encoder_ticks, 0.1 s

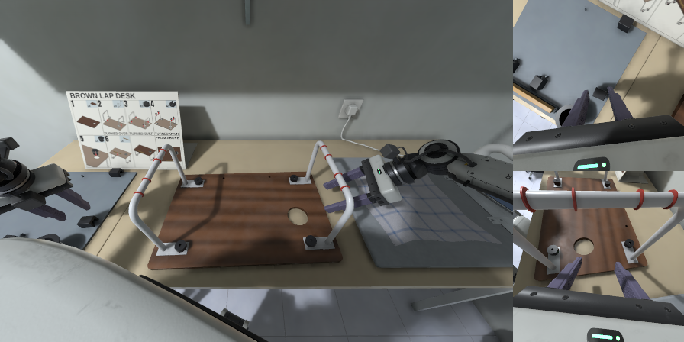R joints 87 34 -102 73 -47 59 -76, 530 -58 72, -10 66 -74, 99 15 0, 80. L joints 102 130 -100 121 -110 83 52, 198 616 80, 14 24 -96, 87 -49 0, 45. Torso joints 270. Base. Head 22 45. Camera 146 31 502, 66 27 -70, 38 -93 0
3038,2433,887,2880,1518,2722,1183,80,3205,3531,913,3430,801,2996,2643,45,270,0,0,2048,2299,2555

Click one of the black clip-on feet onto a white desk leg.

3037,2433,887,2880,1518,2722,1183,80,3201,3510,910,3433,784,3021,2774,45,270,0,0,2048,2298,2555
